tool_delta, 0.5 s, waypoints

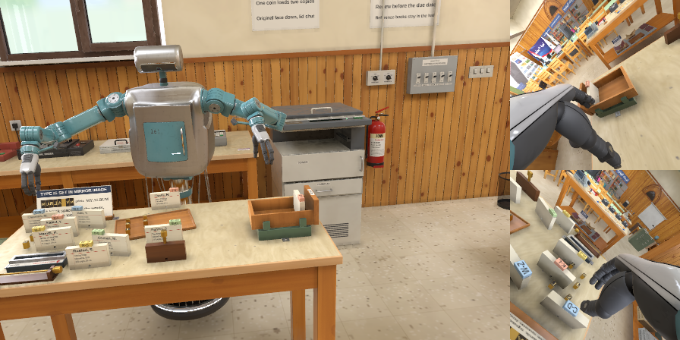R -860 457 1349, 0 100 -1, 13 -1 -99, 35, tips 15 22 124, 21 72 126, 4 72 125. L 8 411 1487, 0 100 0, -44 0 90, 96, tips 15 12 123, 21 -106 124, 4 -106 125. Base. Camera 631, -1 30 96, 100 5 0

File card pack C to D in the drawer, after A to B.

R491493584500500501495t500503500i500498500m500498500 L500500500 B500500500
